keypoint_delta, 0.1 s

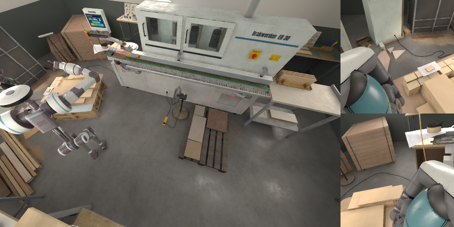R -1548 1058 1440, -66 74 13, 22 2 98, 0, tips 29 54 100, 26 59 154, 9 55 93. L -1974 1058 1134, 15 87 46, 99 -15 -5, 0, tips 30 -55 100, 26 -60 154, 9 -55 93. Base. Camera 2154, 1 84 54, 100 -1 0

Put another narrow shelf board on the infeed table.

R500499499t500500500i500500500 L500500499500499501500499501t500500500i500501500 B557511475
